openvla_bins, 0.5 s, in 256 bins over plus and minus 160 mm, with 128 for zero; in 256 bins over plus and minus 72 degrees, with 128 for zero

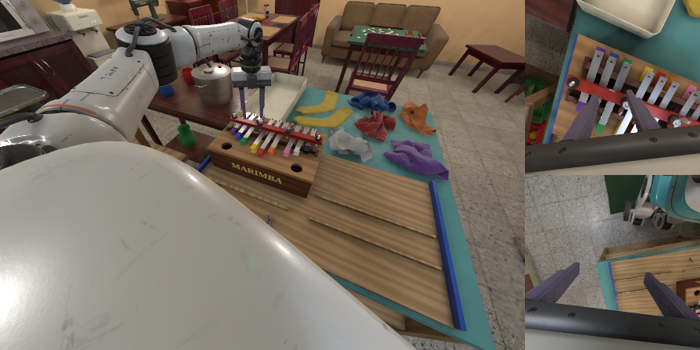R 393 143 -3, 0 62 78, -74 -52 42, 128. L -38 -240 697, 0 63 78, 99 -8 7, 55. Base. Head 42 52. Camera 583, 0 -62 -78

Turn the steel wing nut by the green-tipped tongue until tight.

128 128 128 128 128 128 255 109 155 108 128 124 124 111 128 128 128 128 128
